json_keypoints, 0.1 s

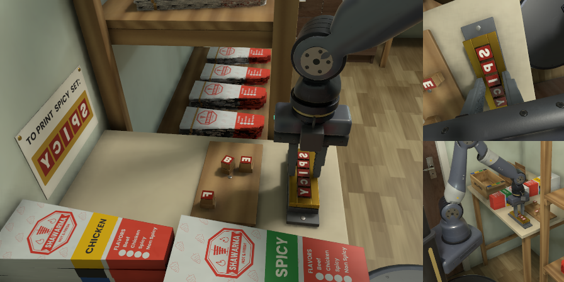R 349 -218 45, 0 0 -100, -91 41 0, 30. Base. Camera 596 189 500, -16 -75 -64, -96 26 -6
{"arm": {"points": [349.2, -217.7, 165.2, 371.5, -228.2, 45.1, 325.9, -207.6, 45.3]}, "base": [0.0, 0.0, 0.000]}

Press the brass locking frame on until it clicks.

{"arm": {"points": [349.3, -217.7, 161.9, 371.8, -228.3, 41.9, 326.1, -207.6, 42.0]}, "base": [-0.2, 0.0, 0.000]}
